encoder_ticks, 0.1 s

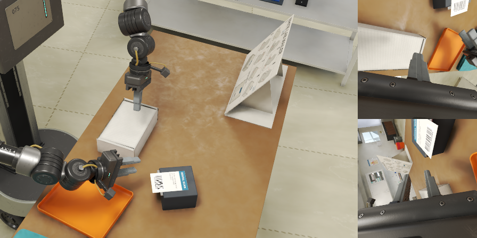R joints 76 51 -90 76 -17 28 -26, 699 -268 959, 47 79 -38, -13 -37 -92, 30. L joints 109 -2 -110 72 -52 21 0, 608 -87 1016, 13 -36 -92, 10 -92 37, 0. Torso joints 715. Base. Camera 1129 -1029 2067, -25 65 -71, 90 43 7
2908,2624,1026,2915,1852,2371,1755,30,3285,2023,798,2865,1455,2282,2050,0,715,0,0,2048

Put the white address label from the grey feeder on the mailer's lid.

2837,2599,1096,2771,1936,2475,1797,30,3283,2021,797,2863,1457,2279,2050,0,715,0,0,2048
